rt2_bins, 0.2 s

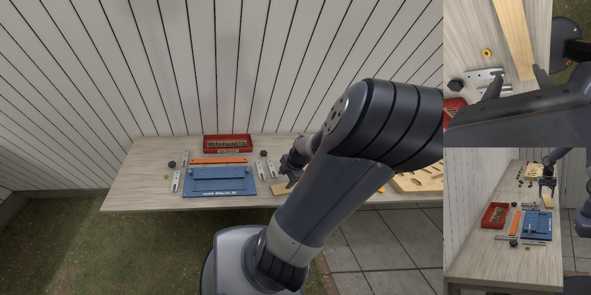R 349 -150 72, 1 0 -100, -99 -13 -1, 66. Base. Camera 19 150 673, 66 -2 -75, -4 -100 0

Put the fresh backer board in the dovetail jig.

0 117 123 120 128 128 129 102 128 128 128
